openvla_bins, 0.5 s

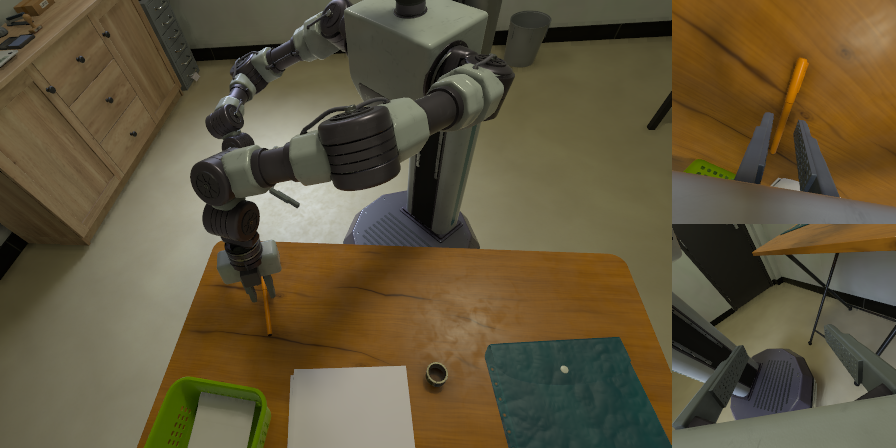R -83 -101 1006, 85 52 -6, -51 79 -33, 104. L -153 154 762, 10 72 68, 97 -22 9, 28. Camera 1450, -12 -60 -79

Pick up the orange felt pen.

128 128 128 128 128 128 255 129 135 135 128 128 128 68
